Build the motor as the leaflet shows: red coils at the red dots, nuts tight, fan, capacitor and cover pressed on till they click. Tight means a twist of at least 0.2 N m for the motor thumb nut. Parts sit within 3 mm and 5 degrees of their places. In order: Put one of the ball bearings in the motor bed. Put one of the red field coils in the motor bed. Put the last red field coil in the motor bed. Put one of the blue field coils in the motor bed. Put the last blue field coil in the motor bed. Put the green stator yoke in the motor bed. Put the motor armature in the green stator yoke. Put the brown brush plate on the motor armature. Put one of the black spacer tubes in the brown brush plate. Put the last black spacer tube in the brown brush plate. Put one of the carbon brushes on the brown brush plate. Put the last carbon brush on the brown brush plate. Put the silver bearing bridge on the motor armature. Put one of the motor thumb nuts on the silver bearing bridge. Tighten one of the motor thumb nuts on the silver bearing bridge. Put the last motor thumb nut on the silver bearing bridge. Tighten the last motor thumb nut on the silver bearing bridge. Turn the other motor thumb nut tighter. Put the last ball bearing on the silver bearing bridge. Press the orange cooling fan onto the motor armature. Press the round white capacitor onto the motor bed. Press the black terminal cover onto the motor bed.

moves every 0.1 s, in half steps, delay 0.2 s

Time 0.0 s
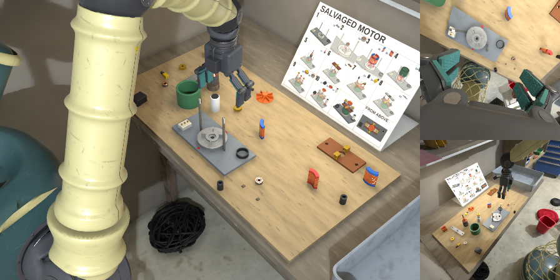C544 R499700500500600501578501437112e462575407

hold
B505500505
B518500518
B530501530
R502506512 B535501535
B529501528
R497496495 B516500515
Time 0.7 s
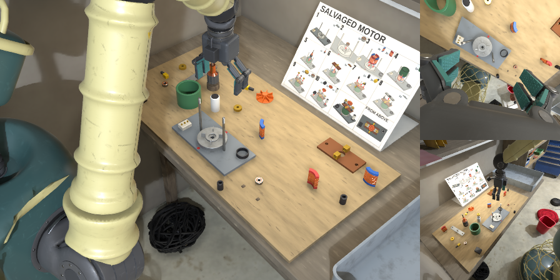C544 R497700514500600501582501442112e465575416

hold
R499494491
hold
hold
hold
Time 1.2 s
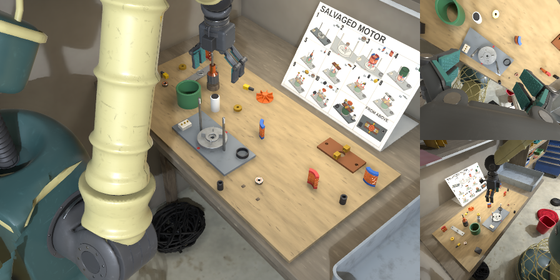C544 R495699523500600501584501446112e468575427

hold
hold
hold
R510512486500498500460
R521524467500496500460
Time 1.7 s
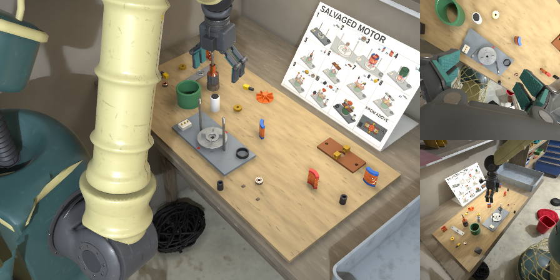C544 R495700523500600501584501446112e468575427

R537540444500492500460
R549552429500490500460
R553562418500490500466
R552562417500490500500
R554562415499488498500
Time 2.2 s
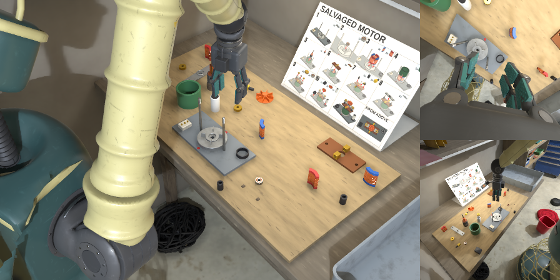C544 R504710510499600501587501451049e475575423

R554564415499488498500
R553566418499488498500
R551566422499490498500
R537566441499492498500
R523562463
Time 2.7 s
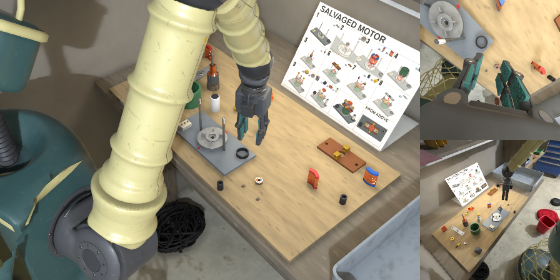C544 R517726489500600501592501460038e489578416

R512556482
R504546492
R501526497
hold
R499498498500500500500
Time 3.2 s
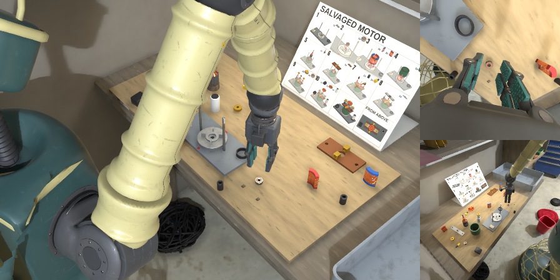C544 R523743480500600500593500463038e498583421

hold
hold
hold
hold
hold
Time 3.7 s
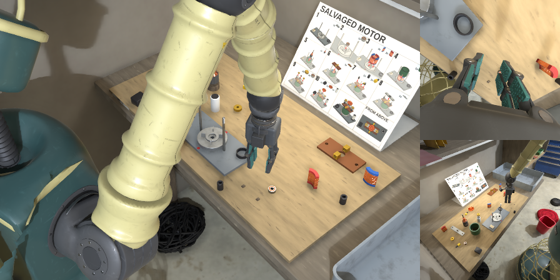C544 R523743480500600500593500463038e498583421

hold
R514498488
R533496473
R554494454
R564494445e539502443
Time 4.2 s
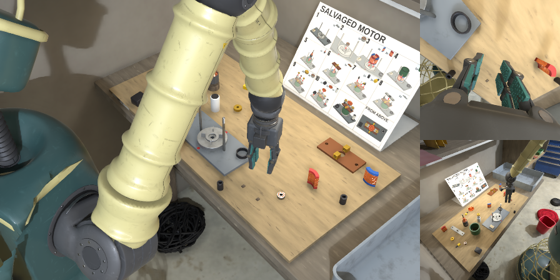C544 R525743478500600500593500463038e499583421

R552502455
R531512472
R514510488
hold
hold
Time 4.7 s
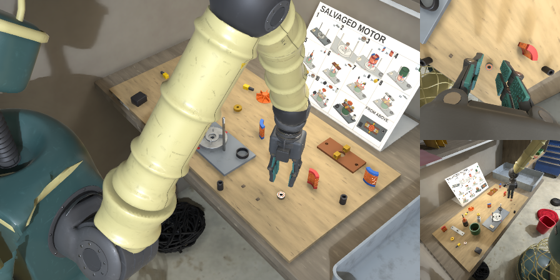C544 R537743467499600501593501463038e508584410

R499500498
R499504498
R496516493
R493530486
R492540481500498500500
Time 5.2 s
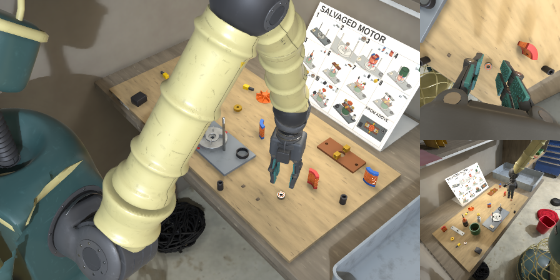C544 R538744467500600500593500463038e508585411

R492542481
R494538487
R497530495
R499518498
R500506500
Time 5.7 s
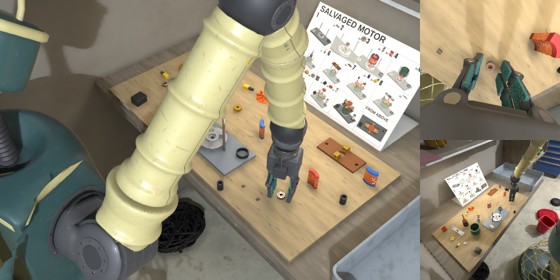C544 R536755463500600500593500464038e511588417

hold
hold
hold
R500500500500500500462
hold
hold
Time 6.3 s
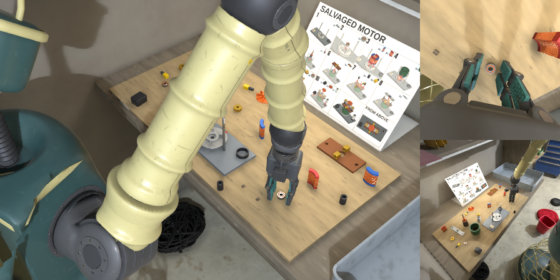C544 R536756463500600500593500464038e512590419

hold
hold
hold
R498476501
R496452505
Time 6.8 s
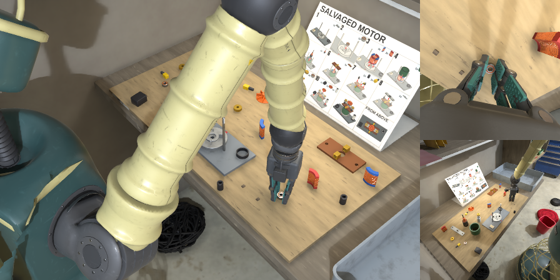C544 R536756463500600500593500464018e512590419

R487428513
R478416525
R462416545498496501500
R446424560498490501500
R433440576498488501500
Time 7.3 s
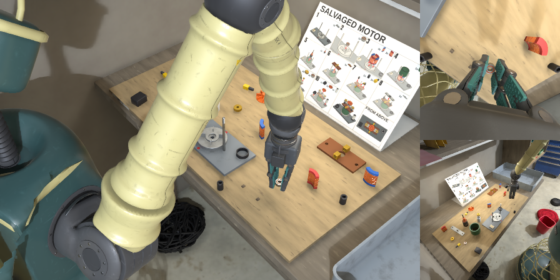C544 R535745464500600500593500464017e504583410

R426450584500488500500
R424456587500486500500e467492522
R422456589501486502500e472496523
R424456587501488502500
R422456589501486502500
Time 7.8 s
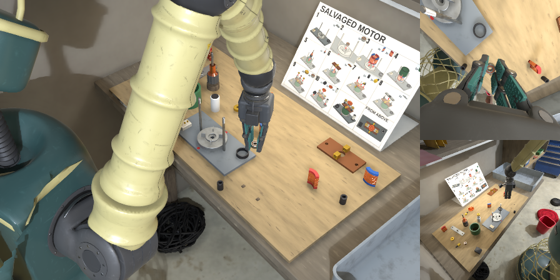C544 R517726485501600499597499474017e491577412

R421460590501486502500
R424468585501488502500
R437494571501490502500
R452524554501494502500
R472552533
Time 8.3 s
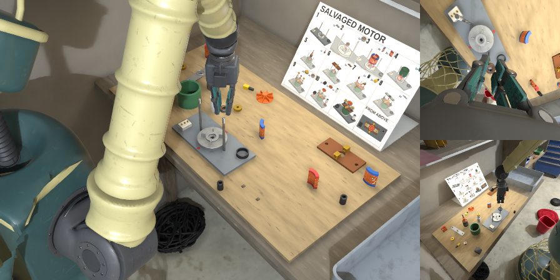C544 R496715508501600499599499486017e480576422

R488566515
R497572502
R499570498
R499570498
R497568499500498500500
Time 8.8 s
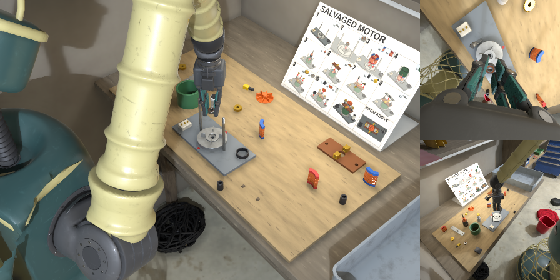C544 R490728516500600499599500488017e479582436

R499560498
R500546500
R500526500
hold
hold
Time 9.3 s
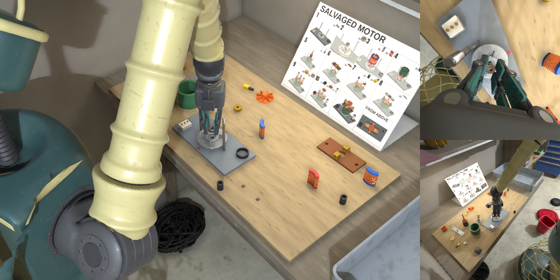C544 R489744517500600499599500489017e481589448

hold
R501508497501500502500
R499516496
R501516497
R499512498
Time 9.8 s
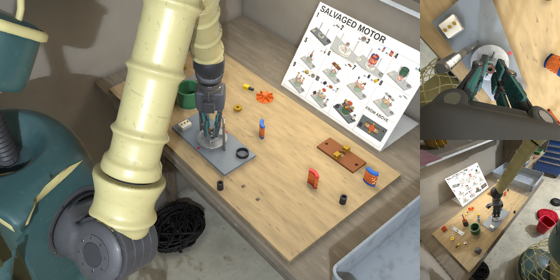C544 R489746516500600500599500489017e482590449

R499508498
R500508500
hold
hold
hold
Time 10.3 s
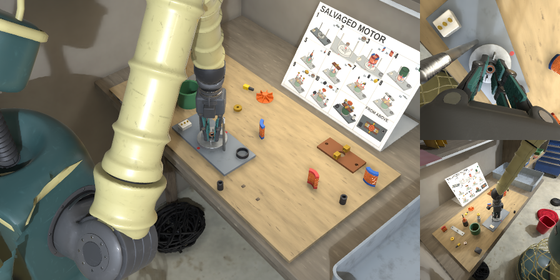C544 R489749516499600500599501489017e483591451

hold
hold
R500500500500500500515
hold
hold
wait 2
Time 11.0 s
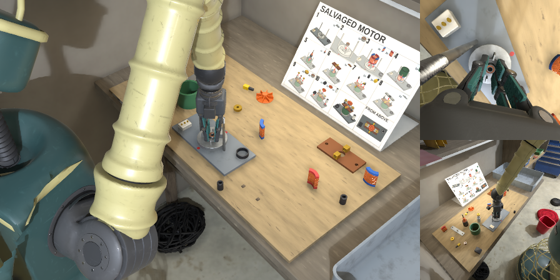C544 R490750516499600500599501489017e483592451

hold
hold
hold
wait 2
R498478501500500500524
R498454501
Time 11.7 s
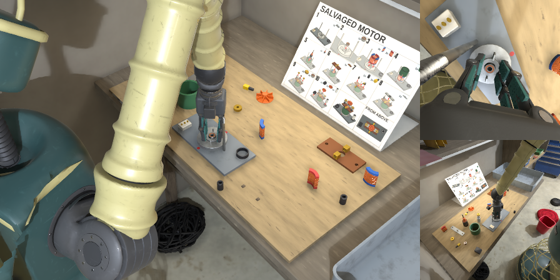C544 R490750516499600500599501489032e483592451

R499428498
R501414497e498462436
R502406499e497462432
R506408498500502500500e496466433
R519414492
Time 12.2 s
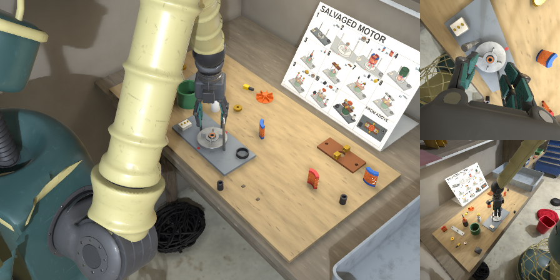C544 R489733516500600500599501489056e482585441

R537424480500506500500
R568456464498518501500
R591488453498530501500
R602516448500536500500
R603528445499538498500
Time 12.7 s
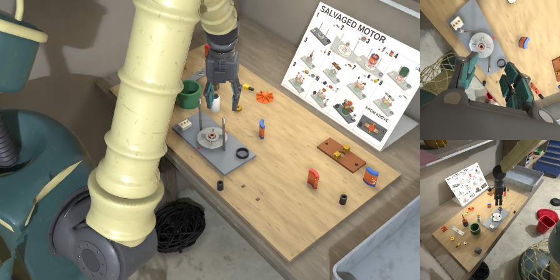C544 R500715510499600500598501480056e483578423

R602532444499538498500
R602532444499536498500
R603534445499536498500
R603534445499538498500
R603534445499538498500e539518500
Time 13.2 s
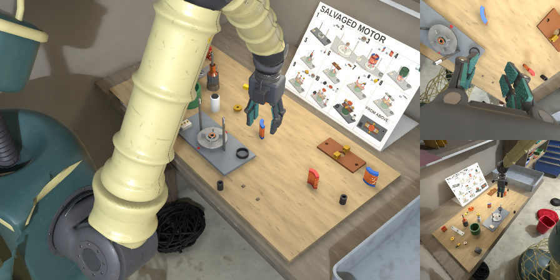C544 R525721496499600501587501450056e492579418

R601532446498538497500e542520501
R600534445498536497500e541520504
R594532449499534498500
R568532464501524497500
R539530479501514497500
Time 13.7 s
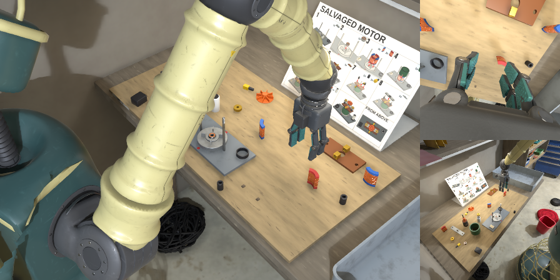C544 R555731480499600500562501422056e503584417

R516518492
R503506498499502498500
R500500500
hold
hold
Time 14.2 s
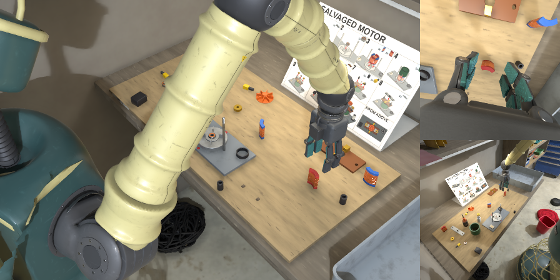C544 R563736476500600500555501416056e509588419

hold
R498516501500502500500
R498534501500504500500
R501542502500504500500
R501540502
R500536500
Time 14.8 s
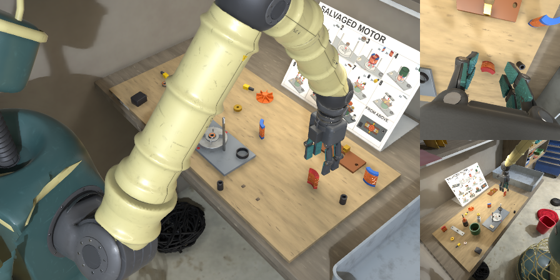C544 R563740476500600500553500415056e510589421

R499530498
R500518500
hold
R497498499
R497498499
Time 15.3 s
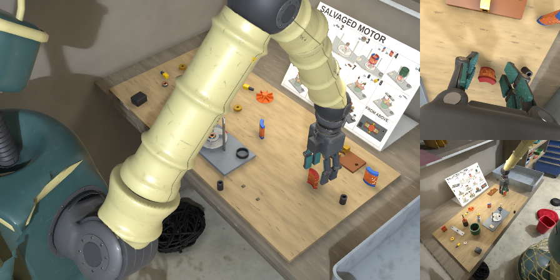C544 R564749476500600500552500415056e514594425

hold
hold
R500500500499500498460
R498498501499500498460
R498498501500500500460
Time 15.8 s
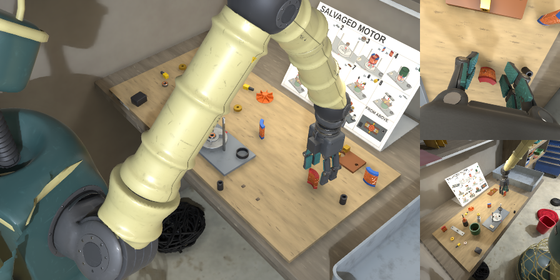C544 R563749476500600500553500415056e514594425

R500500500500500500462
hold
hold
hold
hold
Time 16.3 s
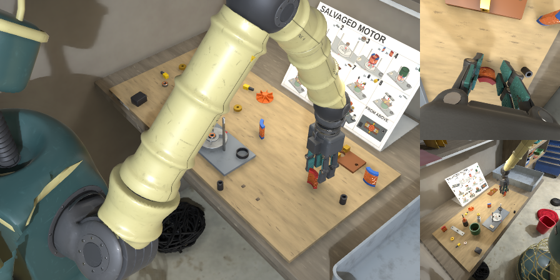C544 R563749476500600500553500415038e514594426

R490482507
R477466516
R445464537500498500500
R418472557500496500500
R404478569498494501500
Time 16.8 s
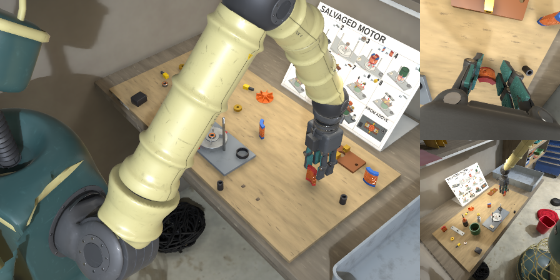C544 R561746478500600500552500415038e511592426

R401480571499494503500
R401478571501496502500
R400478570501494502500
R398478571501494502500e441492527
R399478573501494502500e443494526
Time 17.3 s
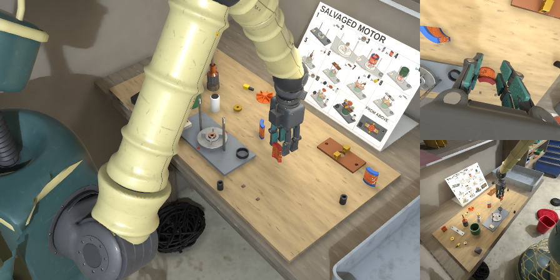C544 R540740493500600499556499417038e493587436

R401478571e442496529
R401480571498496501500e442498529
R406482568501494502500e446502527
R418488560501494502500e452504525
R448508537e478510525
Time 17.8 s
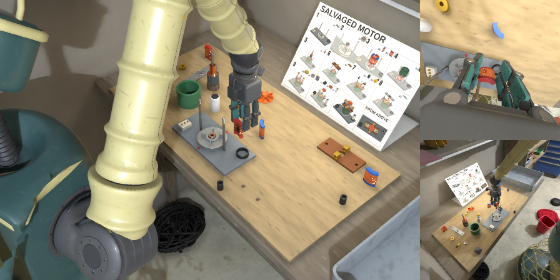C544 R513734512500600499559499420038e476585444

R480528516
R498526504
R502510499
hold
hold
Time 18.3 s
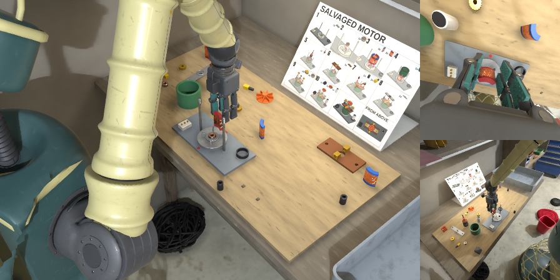C544 R499737523500600499562500422038e470588451

R499508498
R499516498
R497514499
R497510499
R500512500
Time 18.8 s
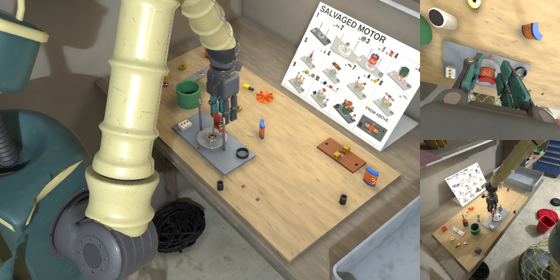C544 R498738523500600500562500422038e470589452

R500514500
R500514500
R500512500
R500508500
hold
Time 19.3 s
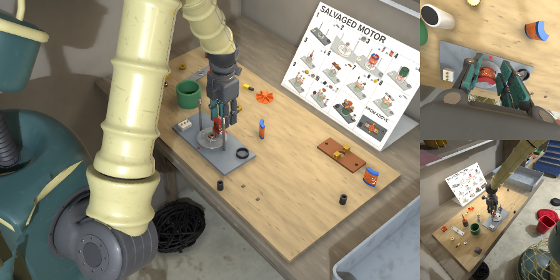C544 R498742523500600499562500422038e471590454

hold
R500504500499500498514
hold
hold
hold
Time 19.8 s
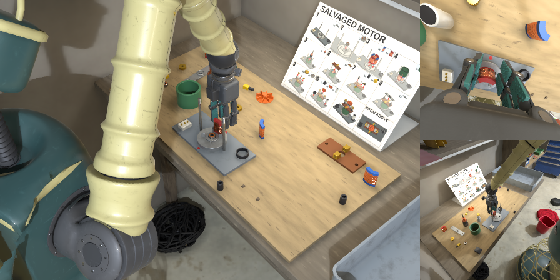C544 R498743523500600499562499422044e471591455

hold
hold
hold
R500484500
R499466498
R497446499
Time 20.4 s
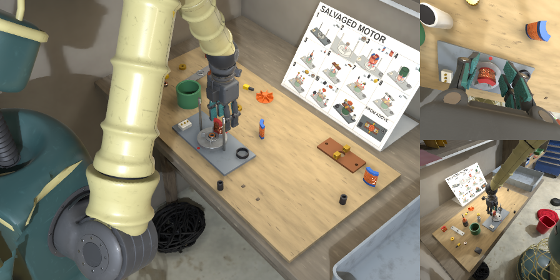C544 R498743523500600499562499422052e471591455

R498430501
R501418502
R500414500
R500430500
R500450500
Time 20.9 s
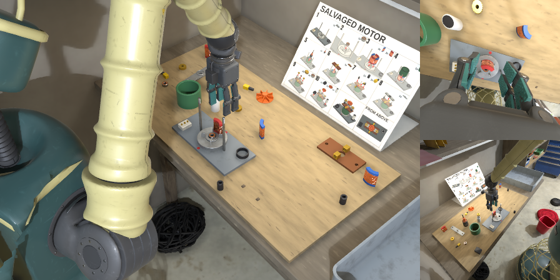C544 R498725523500600499562499422052e467584446

R501478502
R500494500
hold
hold
R498500501 B503500505
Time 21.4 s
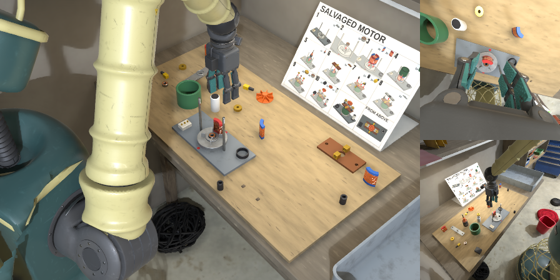C544 R498716523500600499562499422052e464580439

B512500518
B521501533
R500504507 B524501541
R496502505500500500500 B520501534
R496498498 B510500518
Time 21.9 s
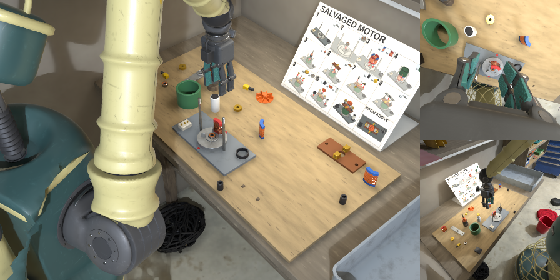C544 R495716531500600500566500424052e465580447

R501494490
R503496492
hold
hold
hold
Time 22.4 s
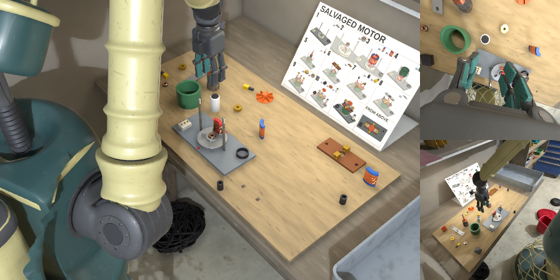C544 R489716542500600500570500429052e464580456

R499498498
hold
hold
hold
R499490516
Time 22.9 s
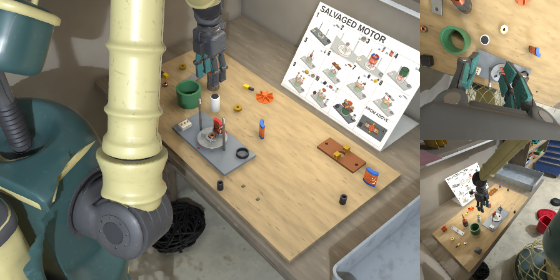C544 R489716542500600500570500429052e465580456

R500482538500502500500
R499492575500504500500
R499506605500504500500
R499514623500504500500
R498516625502506499500
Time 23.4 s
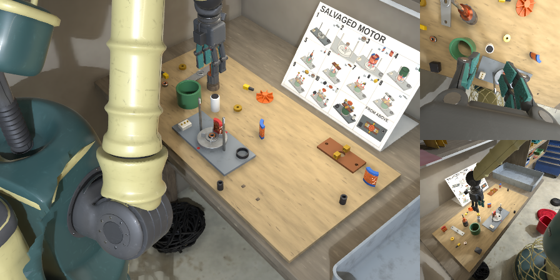C544 R489714554500600500569500427052e464583460

R499514623502506499500
R500512624502506499500
R499514627503504501500
R498516625503504501500e517584579
R497516624502506499500e533592575
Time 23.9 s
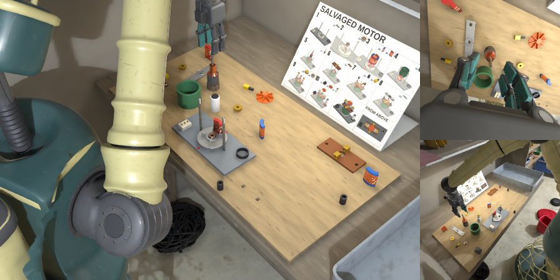C544 R490718588500600499565499424052e464600484

R500516624504506498500e530600574
R502522619504506500500
R499532609
R499546580502504499500
R498556548502502499500
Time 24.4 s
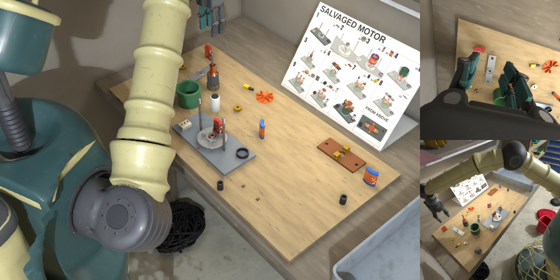C544 R490722617500600499562499421052e470627505

R501556522
R502546508
R501526502
hold
hold
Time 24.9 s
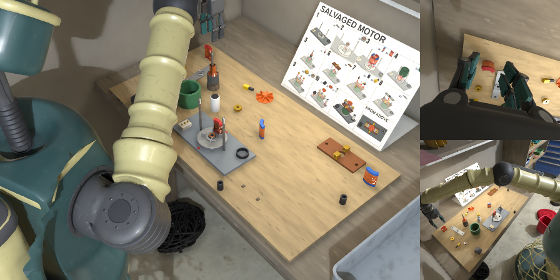C544 R490736630500600499560499420052e471647516

R500498500
R500504500500500500504
R500520500500498500500
R500534500502496499500
R500540500
